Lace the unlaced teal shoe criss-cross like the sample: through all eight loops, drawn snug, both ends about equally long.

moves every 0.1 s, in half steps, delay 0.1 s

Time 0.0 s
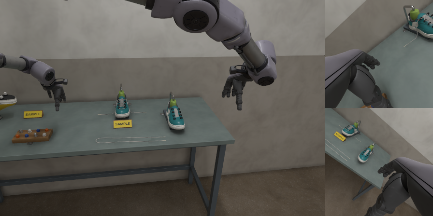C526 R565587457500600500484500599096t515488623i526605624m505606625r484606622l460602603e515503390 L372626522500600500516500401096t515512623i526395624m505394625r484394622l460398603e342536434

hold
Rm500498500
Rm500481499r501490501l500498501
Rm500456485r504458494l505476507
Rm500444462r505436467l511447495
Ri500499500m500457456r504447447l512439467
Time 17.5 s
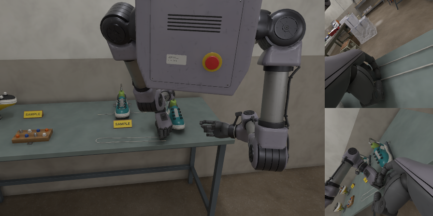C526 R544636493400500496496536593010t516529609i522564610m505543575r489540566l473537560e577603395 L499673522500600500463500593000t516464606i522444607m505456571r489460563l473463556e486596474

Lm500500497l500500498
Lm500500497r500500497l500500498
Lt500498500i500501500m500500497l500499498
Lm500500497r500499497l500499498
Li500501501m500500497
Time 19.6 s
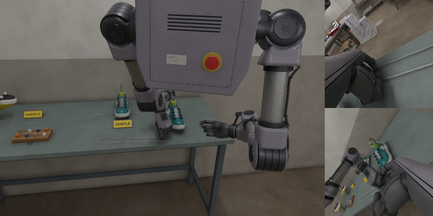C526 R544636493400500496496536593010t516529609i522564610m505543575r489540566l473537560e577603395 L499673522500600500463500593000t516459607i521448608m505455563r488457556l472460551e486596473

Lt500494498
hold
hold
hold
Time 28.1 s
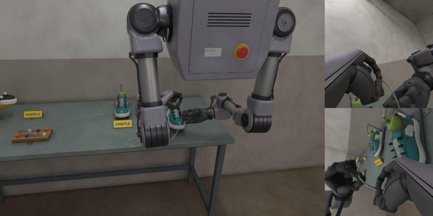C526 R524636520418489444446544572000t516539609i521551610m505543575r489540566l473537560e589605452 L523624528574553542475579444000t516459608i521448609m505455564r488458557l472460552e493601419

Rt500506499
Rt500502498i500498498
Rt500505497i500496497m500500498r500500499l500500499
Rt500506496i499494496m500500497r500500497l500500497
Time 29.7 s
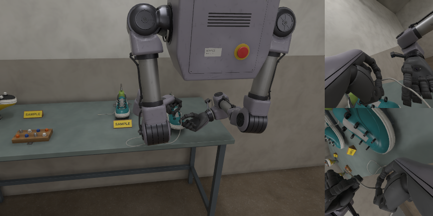C526 R523641515411472465466593511000t516540609i521551610m505545564r488542557l473539552e583604450 L521636530562572533448568449000t516459608i521448609m505455564r488458557l472460552e494603427

R498514495465502484500 L499528504499506513500
R497514497467504485500 L499528504499506513500
R496516499469504486500 L497530503500506511500
R496518499471504486500 L497530501500504511500
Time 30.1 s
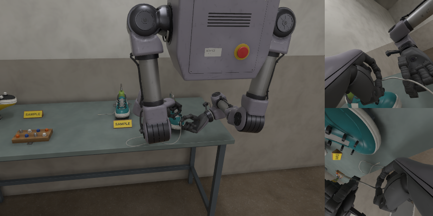C526 R522644514407474474477596488000t516540609i521551610m505545565r488542557l472539552e581604451 L520642530557577530440563451000t516459608i521448609m505455564r488458557l472460552e494604430

R498520499474504485500 L497530501500504511500
R498522499475502486500 L499532502499504508500
R498522499477502487500 L499532504499504508500
R497524501479504487500 L497534501499504508500
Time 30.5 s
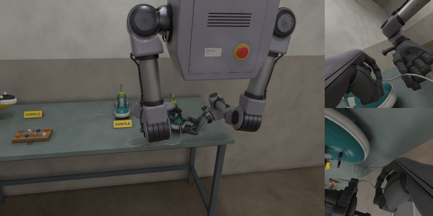C526 R522649515404479481486594470000t516540609i521551610m505545565r488542557l472539552e579604454 L520649531552581528434559453000t516459608i521448609m505455564r488458557l472460552e495604433

R498526499483504489500 L500532500500504506500
R498518499490502494500 L500520500500502504500
hold
hold
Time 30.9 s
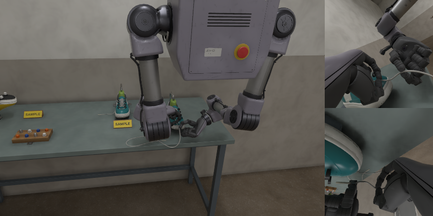C526 R521653515403483484490592462000t516540609i521551610m505545565r488542557l472539552e578604455 L520654531550582527432557454000t516459608i521448609m505455564r488458557l472460552e494604434

L500500500
hold
hold
L500500500498500499500
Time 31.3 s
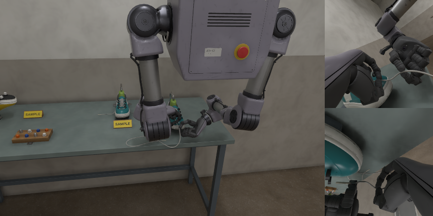C526 R521653515403483484490592462000t516540609i521551610m505545565r488542557l472539552e578604455 L520654531550582527432557454000t516459608i521448609m505455564r488458557l472460552e494604435

R499500504 L496502505490502498500
R497500507 L494502509482506497500
R496500511 L496500511484504496500
R497500512 L498498510494502498500
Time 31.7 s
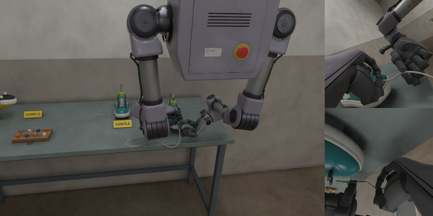C526 R521653516403483484490592462000t516540609i521551610m505545565r488542557l472539552e578604456 L519654532552583518432554451000t516459608i521448609m505455564r488458557l472460552e493605439

R499500508 L499500508499500502500
R499500508 L498500510501500503500
R498500510 L500500511503500503500
R500500511 L499500508505500504500
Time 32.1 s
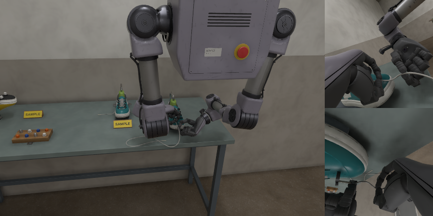C526 R520653518403483484490592462000t516540609i521551610m505545565r488542557l472539552e578605459 L519654534551584518431553451000t516459608i521448609m505455564r488458557l472460552e493605441

R501500509 L501500509507498505500
R501500509 L501500509511498504500
R499500508 L500500506514498503500
R499500508 L500500506514498503500
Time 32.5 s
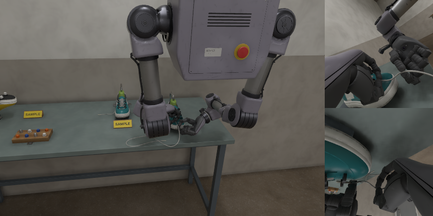C526 R520653520403483484490592462000t516540609i521551610m505545565r488542557l472539552e578605460 L518654536548584525430554454000t516459608i521448609m505455564r488458557l472460552e494605440

R499500508 L499500508512498503500
R498500510 L499500508510500502500
L498500506
L499498502504500501500
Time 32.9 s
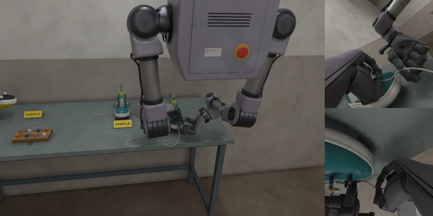C526 R520653522403483484490592462000t516540609i521551610m505545565r488542557l472539552e578605462 L518654538547583531429556458000t516459608i521448609m505455564r488458557l472460552e494605440

hold
hold
hold
hold
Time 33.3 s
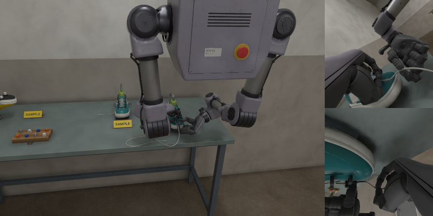C526 R520653522403483484490592462000t516540609i521551610m505545565r488542557l472539552e578605462 L518654538546583532429556458000t516459608i521448609m505455564r488458557l472460552e494605440

Lt500498499i500501499m500501502r500500501l500500501
Lt500504500i501495500m500501505r500501505l500501504
Lt500509501i501490501m500502508r500503507l501502506
Lt500510501i501490501m500501508r500502507l501502506
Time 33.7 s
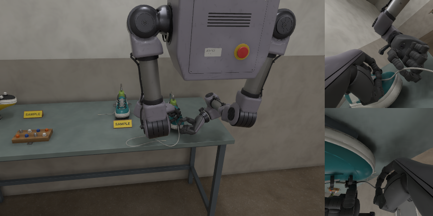C526 R520653522403483484490592462000t516540609i521551610m505545565r488542557l472539552e578605462 L518654538546583532429556458000t516462608i522444609m505457569r489459561l473462555e494605440

Lm500500506r500501505l500501504
hold
Ll500500501
hold
L498498499
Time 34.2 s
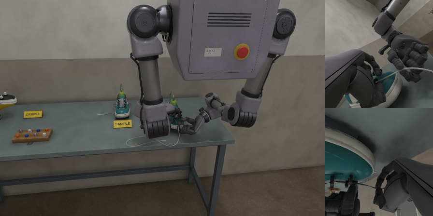C526 R520653522403483484490592462000t516540609i521551610m505545565r488542557l472539552e578605462 L518654538546583532429556458008t516470609i522438610m505457574r489460566l473463559e494605440

L494494498
L491486496501502498500
L484478498501504496500
L479482509504512491500
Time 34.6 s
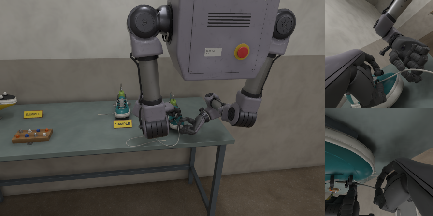C526 R520653522403483484490592462000t516540609i521551610m505545565r488542557l472539552e578605462 L516651537548582532429557459008t516470609i522438610m505457574r489460566l473463559e491605439

L480492522506518485500
L481498531509522482500
L483498532510522480500
L487500521506516485500
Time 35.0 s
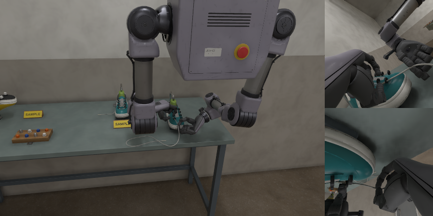C526 R520653522403483484490592462000t516540609i521551610m505545565r488542557l472539552e578605462 L513649543562573528432568473008t516470609i522438610m505457574r489460566l473463559e479606451

L493500508502506494500
hold
hold
hold
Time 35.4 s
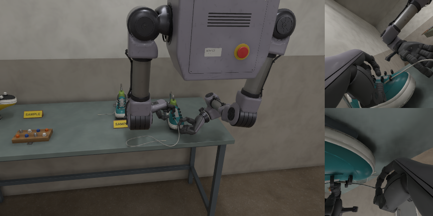C526 R520653522403483484490592462000t516540609i521551610m505545565r488542557l472539552e578605462 L512649544565571527433570476008t516470609i522438610m505457574r489460566l473463559e477606453

L514508497504498501500t500499500i500501500
L525516491507494503500t500497499i500502499m500500499
L526518495t500495498i500504498m500500497r500500498l500499498
L514514501t500499500i500501500m500500499r500499500l500499500
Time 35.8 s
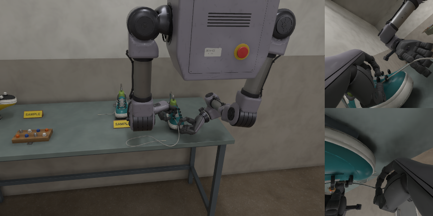C526 R520653521403483484490592462000t516540609i521551610m505545565r488542557l472539552e578605462 L516652542563571531433570476004t516467608i522440609m505456573r489460566l473463559e481606451

L508508507t500498499i500502499m500500499r500500499l500500499
L506506502t500502501i500499501m500500502r500500501l500500501
L504504500
Ll500500501
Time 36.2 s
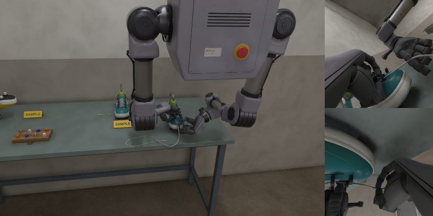C526 R520653522403483484490592462000t516540609i521551610m505545565r488542557l472539552e578605462 L517653543563571531432570477003t516466607i522440609m505457574r489460566l473462559e482606452

hold
Lt499503502
Lt500501502i500501500
Lt500497501i500505500
hold
Lt500497501i500505500
L504502501t500497501i500505500
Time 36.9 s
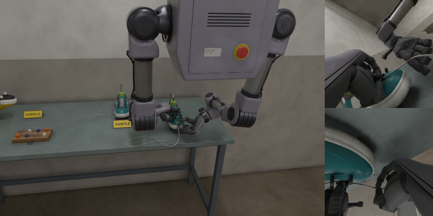C526 R520653522403483484490592462000t516540609i521551610m505545565r488542557l472539552e578605462 L517653543563571531432570476000t516464607i522445609m505457574r489460566l473462559e482606452

Li500505500
Lt500498501i500504500
Lt500497501i500499500
Lt500500499i500502499m500500499
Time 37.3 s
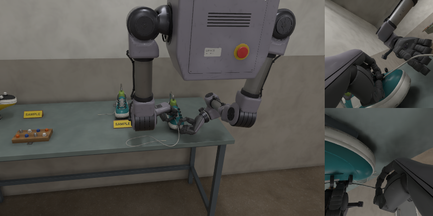C526 R520653522403483484490592462000t516540609i521551610m505545565r488542557l472539552e578605462 L517653543563571531432570476000t516463608i521448610m505457574r489460566l473462559e482606452

Lt500497498i499504497m500500497r500500498l500500498
Lt500497498i499507496r500500497
Li500505497m500500497l500500497
Lt501496499m500500497r500500497
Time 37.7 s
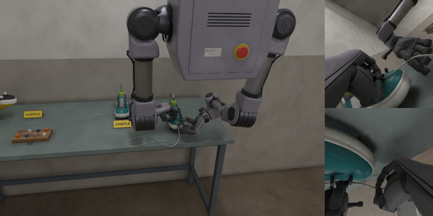C526 R520653522403483484490592462000t516540609i521551610m505545565r488542557l472539552e578605462 L517653543563571531432570476000t516462607i521449608m505456571r489460563l473462557e482606452

Lm500500497r500500497l500500498
Lm500500497l500500498
L502502501503498499500m500500497r500500497l500500498
R501498503 L501500498513490499500
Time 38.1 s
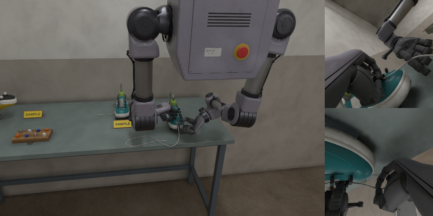C526 R520653522403483484490592462000t516540609i521551610m505545565r488542557l472539552e578605462 L517653543563571532433570477000t516462607i521449609m505456568r489460560l473462555e482606452

R500498504 L497500497522482498500m500500497r500499497l500499498
R500498504 L496498494529478496500
R499500504 L493496495531478497500m500500497r500499498l500499498
R498498506 L493494497527480496500
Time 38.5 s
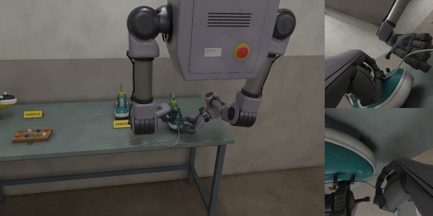C526 R520652522403483484490592462000t516540609i521551610m505545565r488542557l472539552e578605463 L516652543558562553437575481000t516461607i521449609m505456564r488459557l473461553e482606444

R498498510 L492492499523482496500
R497498512 L490488505516486498500t500496499i499505498m500499499r500498499l500499499
R498498510 L491486505512492498500
R500498506 L494492504
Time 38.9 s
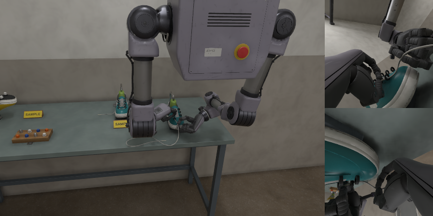C526 R520652525403483484490592462000t516540609i521551610m505545565r488542557l472539552e578605465 L514649544553553566440579485000t515462608i521450609m505456563r488457556l472460551e481606440

hold
R500500500 L500500500500500500500
hold
hold
hold
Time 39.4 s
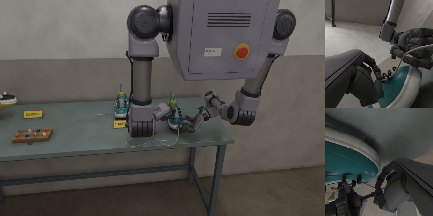C526 R520652525403483484490592462000t516540609i521551610m505545565r488542557l472539552e578605465 L514649545553552567440579485000t515462608i521450610m505455563r488457556l472460551e480606440

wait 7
Rt500504497i500496497m500500501r500500501l500500501
Rt500498499i500503499m500499505r500499504l500499504
Rt500493499i501509500m500498508r500499505l501498506
Rt500492499i501510500m500499508r500499506l500498506
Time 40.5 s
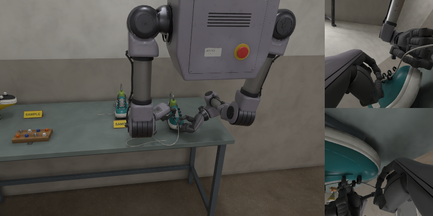C526 R520652525403483484490592462000t516538608i521554609m505543569r488541561l473538556e578605465 L514649545553552567440579485000t515462608i521450610m505455563r488457556l472460551e480606440

Rt500493500r500499505 Lt502495498
Rr500499504
hold
hold
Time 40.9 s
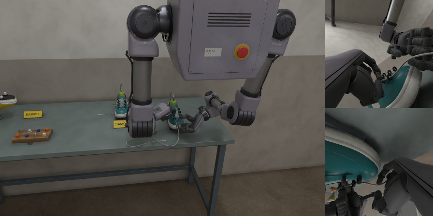C526 R520652525403483484490592462006t516531608i522561610m505543574r489540566l473537559e578605465 L514649545553552567440579485000t515461608i521450610m505455563r488457556l472460551e480606440

R504500501
R512502503
R522504504 L499492502499504497500
R528504505 L497484503498508493500
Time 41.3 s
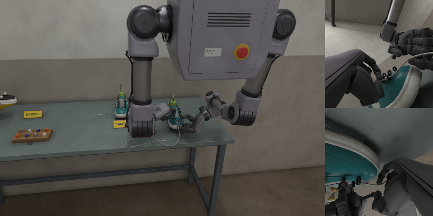C526 R522652525403483484490592462006t516531608i522561610m505543574r489540566l473537559e580605465 L514649545554552566441579486000t516461608i521450610m505455563r488457556l472460551e480606440

R530488501518492514500 L495480502499512491500
R524464492545480533500 L495482502499514491500
R520454487563476542500 L499484502498514488500
R516454487568476546500 L503488503498512488500
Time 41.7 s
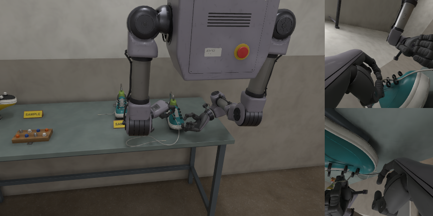C526 R528646523410472467475596487006t516531608i522561610m505543574r489540566l473537559e587606465 L514645545564549560446583490000t516461608i521450610m505455563r488457556l472460551e477606444

R515460489569480544500 L505490504497512490500
R515464489570482545500 L506490502499514491500
R516468487570484545500 L506490502500514489500
R516472487573486544500 L506490502498512488500
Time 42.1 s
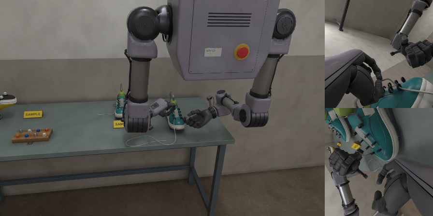C526 R531638520427469439444578528006t516531608i522561610m505543574r489540566l473537559e592606464 L515642545572544553451587494000t516461608i521450610m505455563r488457556l472460551e475606450

R514478491572490541500 L506490502497512490500
R512482492572494541500 L506492502497514490500
R510484495576496543500 L506492502497514490500
R508488497575498540500 L506490502497514490500
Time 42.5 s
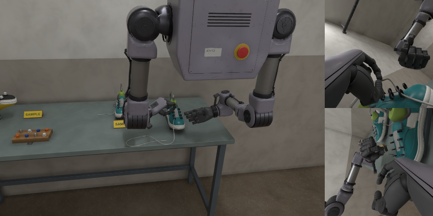C526 R534634517438487423424535555006t516531608i522561610m505543574r489540566l473537559e596606465 L517640545580539545457590497000t516461608i521450610m505455563r488457556l472460551e474605456

R505492498575502538500 L506492502497512490500
R504496500577504539500 L507492503500512489500
R502498505577508539500 L507492503500514489500
R499498508578510537500 L507490503497514490500
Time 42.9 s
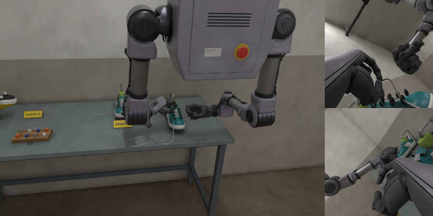C526 R535634518436513425424479561006t516531608i522561610m505543574r489540566l473537559e598606466 L518638545587533537464593500000t516461608i521450610m505455563r488457556l472460551e474604462

R495500513577514534500 L506490502497514490500
R492502514576516532500 L506492500497514490500
R491504518576518530500 L506492502497512490500
R490504524576520530500 L507492503499512491500
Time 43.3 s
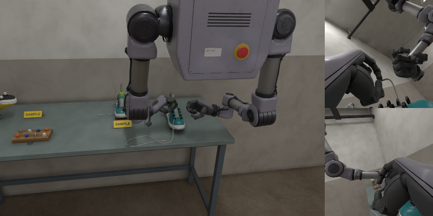C526 R533635522422533446441432543006t516531608i522561610m505543574r489540566l473537559e599606467 L520636545592527528471596501000t516461608i521450610m505455563r488457556l472460551e474603469

R487504527576524530500 L506494502498510493500
R486502529575528527500 L501496503
R486502531574530525500
R484504535575532523500
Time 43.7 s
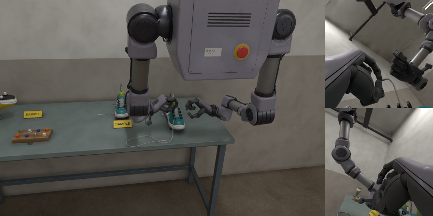C526 R530636529408536483463407506006t516531608i522561610m505543574r489540566l473537559e599606470 L520635545594525523474597502000t516461608i521450610m505455563r488457556l472460551e474601473

R479504541576536521500
R476504544574538518500
R484504530553526512500 L500500500
R492502514526512506500
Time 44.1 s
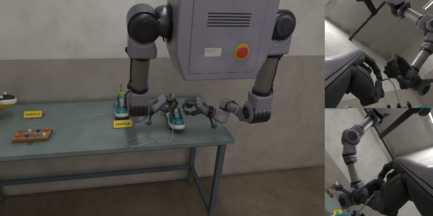C526 R526636539405522521472410468006t516531608i522561610m505543574r489540566l473537559e596606474 L520635545594525524474597502000t516461608i521450610m505455563r488457556l472460551e474601473

hold
hold
hold
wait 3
R494500504498486499500
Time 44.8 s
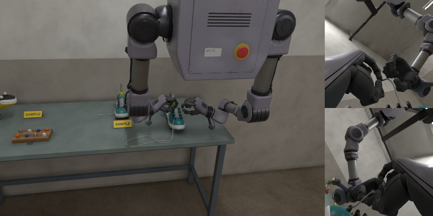C526 R526636539405521522472410466006t516531608i522561610m505543574r489540566l473537559e596606474 L520635546594525524474597502000t516461608i521450610m505455563r488457556l472460551e474601473

R485500511498474499500
R480498518499468497500
R482500514499470497500
R483502506499480497500
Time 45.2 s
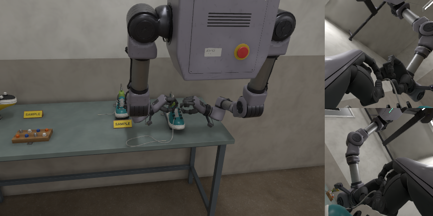C526 R523636541403522505478410462006t516531608i522561610m505543574r489540566l473537559e591603488 L520635546594525524474597502000t516461608i521450610m505455563r488457556l472460551e474601473

R480504503
R486504499
R492502499
R496502500
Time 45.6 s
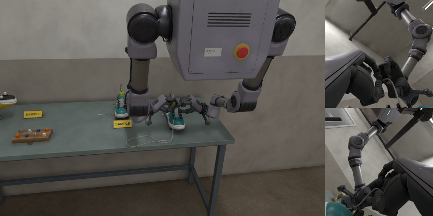C526 R519637541403523499479410461006t516531608i522561610m505543574r489540566l473537559e588602491 L520635545594525524474597501000t516462608i521450610m505455563r488457556l472460551e474601473

hold
hold
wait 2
Rt500504500i500498500
Rt500507500i500495500
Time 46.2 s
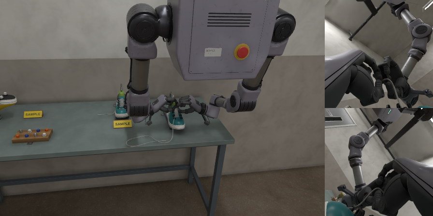C526 R519637541403523499479410461006t516531608i522561610m505543574r489540566l473537559e587602491 L520635546594525524474597502000t516462608i521450610m505455563r488457556l472460551e474601473

hold
Ri500495500
Rt500502500i500495500
Rt500502500i500495500
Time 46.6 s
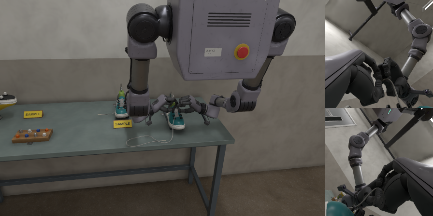C526 R519637541403523499479410461000t516538608i522556610m505543574r489540566l473537559e588602491 L520635546594525524474597502000t516461608i521450610m505455563r488457556l472460551e474601473

Rt500503500i500495500
Rt500504500i500495499
Rt500504500i500495499
Rt500505499i500494498
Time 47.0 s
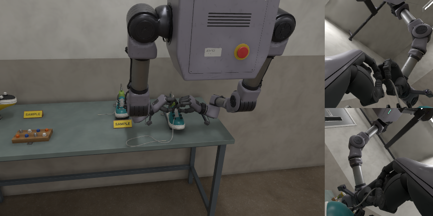C526 R519637541403523499479410461000t516539609i521552611m505543574r489540566l473537559e588602491 L520635546594525524474597502000t516461608i521450610m505455563r488457556l472460551e474601473

Rt500503498i500496498r500500499 Lt502495497
Rt500504497i500496497m500500498r500500497l500501498
Rm500500497l500500498
Rm500500497r500500497l500500497
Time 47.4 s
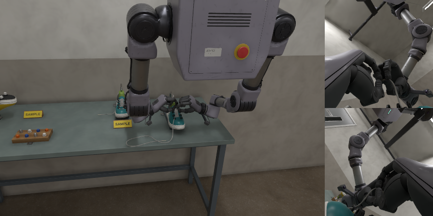C526 R519637541403523499479410461000t516539609i521551611m505543573r489540564l473538558e588602491 L520635546594525524474597502000t516462608i521450610m505455563r488457556l472460551e474601473

Rm500500497r500501497l500500498
hold
Rm500500498l500501499
Rl500501499 Lt501496497i500503498
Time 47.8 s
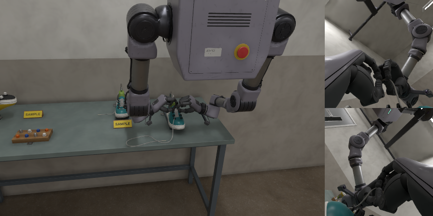C526 R519637541403523499479410461000t516539609i521551610m505543569r488541561l473538556e588602491 L520635546594525524474597502000t516462608i521450610m505455563r488457556l472460551e474601473

Lt500499499i500501499
Lt500501500i500499500
hold
Lt500501500i500499500
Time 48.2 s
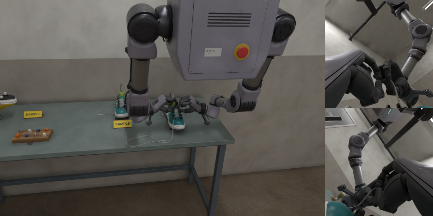C526 R519637541403523499479410461000t516539609i521551610m505543569r488541561l473539555e588602491 L520635546594525524474597502000t516462608i521449610m505455563r488457556l472460551e474601473

Lt500502500i500498500
Lt500504500i500496500
Lt500507500i501491500m500501503r500501503l500501502
Li501492500m500501507r500502506l500501504
